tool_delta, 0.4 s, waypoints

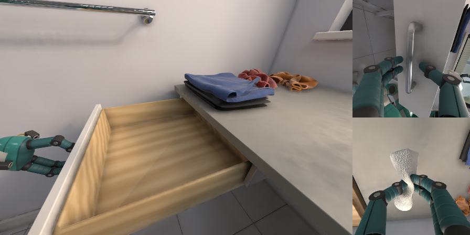R 411 -30 115, -2 100 5, -34 -5 94, 3, tips 0 -15 145, 12 5 146, -12 6 146. L -283 267 223, 83 48 30, 45 -88 16, 33, tips 0 25 145, 12 -25 147, -12 -25 147. Base. Head 14 32. Camera 977, 0 52 85, 100 0 0

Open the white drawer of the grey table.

R502501500499500500497t500531481i500475486m500475486 L500500501500500500501t500501502i500500500m500501500 E500500
